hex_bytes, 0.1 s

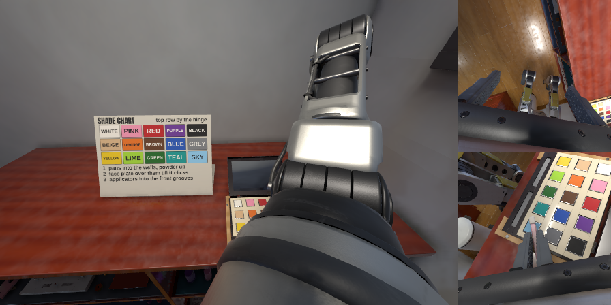R 234 417 289, -52 75 -41, -62 1 79, 8. L -421 97 -15, 0 100 0, 50 0 87, 110. Base. Head -60 34. Camera 467, 0 57 82, 100 0 0

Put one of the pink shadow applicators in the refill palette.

8847B7877714801913FFB800800800800800800000800800800800800
